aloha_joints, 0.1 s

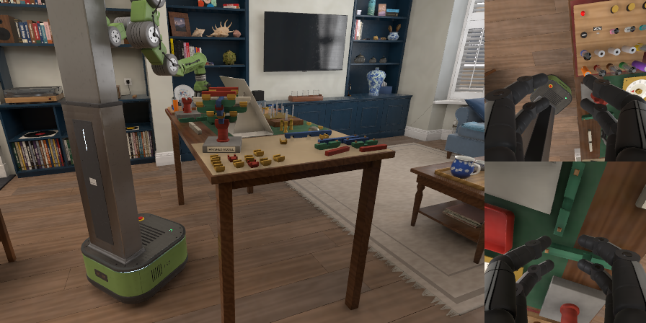R joints -8 -17 52 65 139 116 -9, 486 -149 914, 9 -3 -100, -93 36 -10, 33, tips 18 -25 147, 18 24 147, -18 25 147, -18 -24 146. L joints 14 35 65 16 114 156 -129, 613 330 1201, 0 0 -100, 67 -74 0, 44, tips 18 30 146, 18 -30 147, -18 -30 147, -18 30 147. Torso joints 841. Base. Camera -872 -1204 1158, 81 48 -33, 50 -86 -1
[0.246, 0.612, 1.133, 0.274, 1.981, 2.718, -2.246, 0.35, 0.018, 0.030, 0.146, 0.018, -0.030, 0.147, -0.018, -0.030, 0.147, -0.018, 0.030, 0.147, -0.143, -0.297, 0.906, 1.130, 2.431, 2.020, -0.163, 0.26, 0.018, -0.025, 0.147, 0.018, 0.024, 0.147, -0.018, 0.025, 0.147, -0.018, -0.024, 0.146, 0.841, 0.000, 0.000, 0.000]

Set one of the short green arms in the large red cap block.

[0.245, 0.613, 1.131, 0.275, 1.982, 2.716, -2.245, 0.35, 0.018, 0.030, 0.146, 0.018, -0.030, 0.147, -0.018, -0.030, 0.147, -0.018, 0.030, 0.147, -0.078, -0.321, 0.847, 1.164, 2.437, 1.963, 0.010, 0.22, 0.018, -0.022, 0.146, 0.018, 0.020, 0.146, -0.018, 0.022, 0.146, -0.018, -0.021, 0.146, 0.841, 0.000, 0.000, 0.000]
